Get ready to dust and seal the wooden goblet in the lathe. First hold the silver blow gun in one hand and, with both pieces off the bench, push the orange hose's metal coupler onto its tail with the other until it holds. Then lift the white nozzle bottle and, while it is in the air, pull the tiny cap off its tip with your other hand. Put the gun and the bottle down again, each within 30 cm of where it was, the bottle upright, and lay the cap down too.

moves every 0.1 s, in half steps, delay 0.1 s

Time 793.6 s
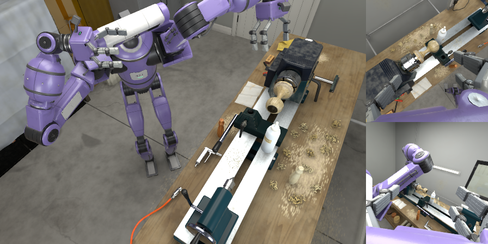C552 R444623429600507499499502400128e355687387 L582652458517590460415492447128e502610437

hold
Le505508494
Le515522484
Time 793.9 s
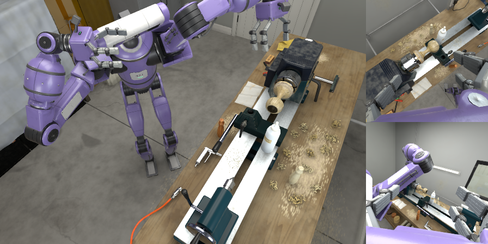C552 R444623429600507499499502400128e355687387 L582651458517590460415492447128e502611436

Le522532479
R500502497500500500460 L498500499501500498460e514530480
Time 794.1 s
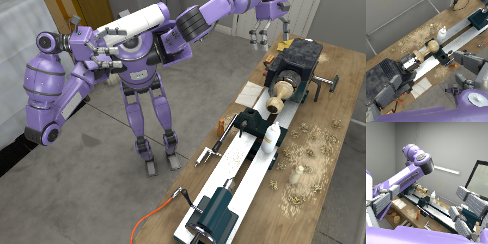C552 R444623429600507499499502400128e355687387 L582651458517590460416492447128e504612435

R498504496499500502460 L490496500508498493460e487516482
R492506494497498503460 L477488500517494488460e459516472
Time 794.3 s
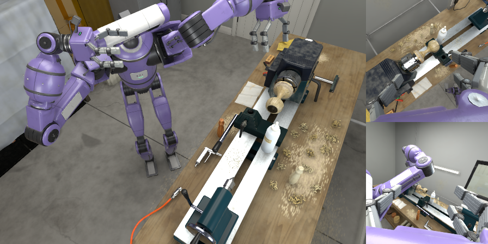C552 R444624429600508499499502400106e355687387 L581651458519591462416495446106e504616432

R486512486498498506460 L460480499529490480460
R483518476497498507460 L448476497538488472460
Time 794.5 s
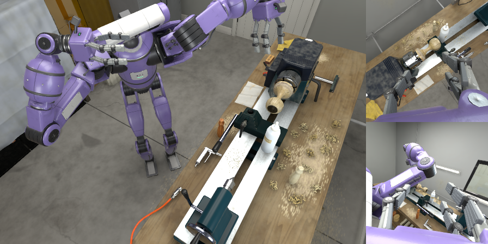C552 R443625428600510500500501400088e355689387 L577649458527592473418507443088e497620427

R478524470495496509460 L444474496544486468460
R476530466493494512460 L443472498545486470460
